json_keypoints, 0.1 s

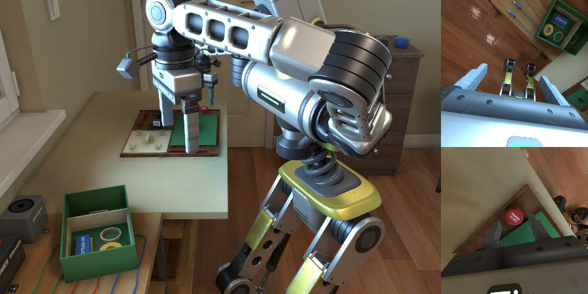R -18 -700 61, 0 0 -100, -58 82 0, 57. L 382 132 368, 0 0 -100, 0 -100 0, 110. Base. Camera 612 793 698, -38 -80 -46, -90 43 -2
{"right": {"points": [-17.9, -700.1, 181.4, 3.9, -731.3, 61.2, -40.5, -668.5, 61.5]}, "left": {"points": [381.7, 131.6, 488.0, 381.8, 66.7, 368.0, 381.6, 196.7, 368.1]}, "base": [0.0, 0.0, 0.000]}

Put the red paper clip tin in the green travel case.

{"right": {"points": [-17.0, -699.6, 178.5, 4.7, -730.8, 58.4, -39.7, -668.0, 58.7]}, "base": [-0.2, 0.0, 0.000]}
